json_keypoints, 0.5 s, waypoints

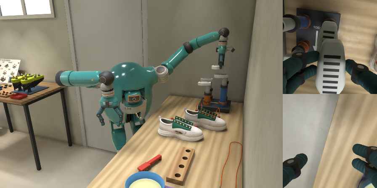R 541 -237 205, 0 1 -100, 39 92 1, 64, tips 0 -41 146, 12 40 147, -12 40 147. L 225 643 352, -1 0 -100, 79 -62 0, 34, tips 0 28 145, 12 -22 146, -12 -25 146. Base. Camera 1576 -404 710, -90 29 -32, 32 95 -3
{"right": {"points": [540.6, -238.7, 325.1, 524.4, -276.2, 204.7, 556.8, -198.7, 205.5], "thumb": [0.0, -41.2, 145.7], "index": [11.5, 40.1, 147.0], "middle": [-11.5, 39.9, 146.8]}, "left": {"points": [225.3, 643.4, 471.5, 245.9, 626.6, 351.4, 203.2, 660.0, 351.6], "thumb": [0.0, 28.1, 145.1], "index": [11.5, -21.8, 146.1], "middle": [-11.5, -24.6, 146.3]}, "base": [0.0, 0.0, 0.000]}

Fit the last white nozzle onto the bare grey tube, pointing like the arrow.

{"right": {"points": [540.6, -238.6, 325.0, 524.2, -276.5, 204.7, 556.9, -198.4, 205.4], "thumb": [0.0, -41.5, 145.7], "index": [11.5, 40.5, 147.0], "middle": [-11.5, 40.2, 146.8]}, "left": {"points": [158.4, 719.1, 456.8, 172.2, 706.6, 336.6, 142.8, 733.1, 337.0], "thumb": [0.0, 15.8, 141.6], "index": [11.5, -12.2, 143.3], "middle": [-11.5, -14.7, 143.5]}, "base": [0.2, -0.2, 0.000]}
